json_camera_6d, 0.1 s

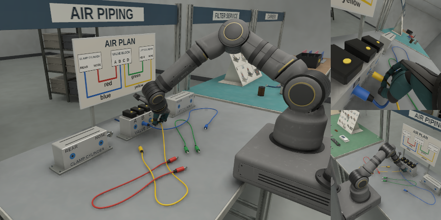R -28 59 1022, -26 81 53, 65 -26 71, 0, tips 15 30 90, 16 46 91, 5 37 53. Base. Camera 450, 1 -94 -35
{"arm": {"position": [-0.028, 0.059, 1.022], "rotation": [-0.712, -0.528, 0.463, 0.654, -0.259, 0.710], "gripper": 0.000, "thumb": [0.015, 0.030, 0.090], "index": [0.016, 0.046, 0.091], "middle": [0.005, 0.037, 0.053]}, "base": [0.000, 0.000, 0.000]}

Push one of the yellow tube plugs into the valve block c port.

{"arm": {"position": [-0.032, 0.058, 1.025], "rotation": [-0.712, -0.528, 0.462, 0.654, -0.260, 0.711], "gripper": 0.000, "thumb": [0.015, 0.034, 0.088], "index": [0.017, 0.042, 0.089], "middle": [0.005, 0.037, 0.052]}, "base": [0.000, 0.000, 0.000]}
